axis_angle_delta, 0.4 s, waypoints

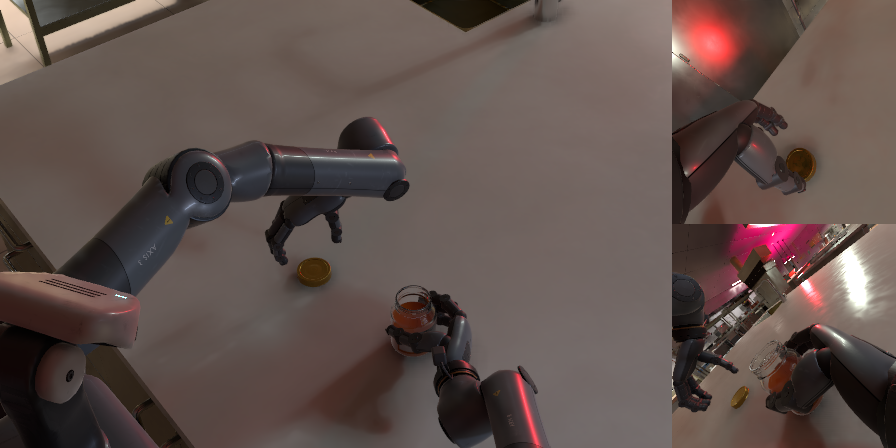R 628 183 59, -9 97 -22, 100 9 -2, 62, tips 16 7 124, 27 85 125, 6 86 125, -16 86 121. L 609 414 73, 1 0 -100, 87 -50 0, 79, tips 17 1 124, 28 -94 125, 6 -95 124, -17 -94 121. Camera -39 -511 1153, 45 58 -68, 76 -65 -5

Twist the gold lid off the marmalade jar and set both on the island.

right position: -0.1 -0.1 -0.2; rotation: -0.24 -0.75 -0.62 0.1; gripper: 4.7; thumb: 0.4 3.1 -0.5; index: 0.0 -1.5 -0.1; middle: 0.0 -1.2 -0.2; ring: 0.0 -0.6 0.0
left position: -0.2 2.1 5.8; rotation: -0.73 0.63 0.26 0.1; gripper: 7.8; thumb: 0.0 0.0 0.0; index: 0.0 0.0 0.0; middle: 0.0 0.0 0.0; ring: 0.0 0.0 0.0
